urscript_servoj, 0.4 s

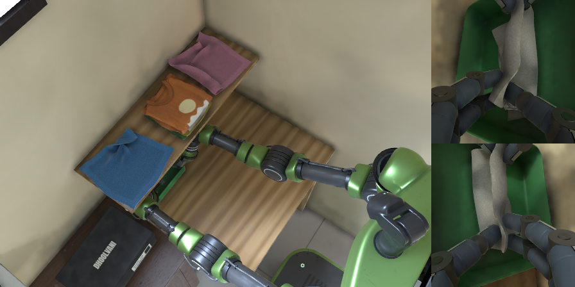R joints -7 54 36 24 -89 -15, 821 -25 869, 57 53 -63, 74 0 67, 0, tips 0 -9 145, 12 7 147, -12 8 147. L joints -2 56 31 24 -88 -20, 831 76 865, 57 -53 -63, -74 -1 -67, 0, tips 0 6 144, 12 -8 147, -12 -6 146. Torso joints 548. Base. Camera 188 401 2493, 29 -34 -90, -81 -58 -4
servoj([-0.1160, 0.9382, 0.6278, 0.4219, -1.5550, -0.2637]) # right
rq_move(255) # right
set_thumb([0.000, -0.009, 0.145]) # right
set_index([0.012, 0.007, 0.147]) # right
set_middle([-0.012, 0.008, 0.147]) # right
servoj([-0.0395, 0.9760, 0.5445, 0.4203, -1.5445, -0.3435]) # left
rq_move(255) # left
set_thumb([0.000, 0.006, 0.144]) # left
set_index([0.012, -0.008, 0.147]) # left
set_middle([-0.012, -0.006, 0.146]) # left
set_torso([0.548])
set_base([0.000, 0.000, 0.0000])

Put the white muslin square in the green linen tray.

servoj([-0.1145, 0.9642, 0.5847, 0.4216, -1.5405, -0.2721]) # right
rq_move(189) # right
set_thumb([0.000, -0.025, 0.146]) # right
set_index([0.012, 0.023, 0.146]) # right
set_middle([-0.012, 0.023, 0.147]) # right
servoj([-0.0382, 0.9959, 0.5153, 0.4192, -1.5356, -0.3483]) # left
rq_move(187) # left
set_thumb([0.000, 0.024, 0.146]) # left
set_index([0.012, -0.024, 0.147]) # left
set_middle([-0.012, -0.023, 0.147]) # left
set_base([0.000, 0.000, -0.0002])
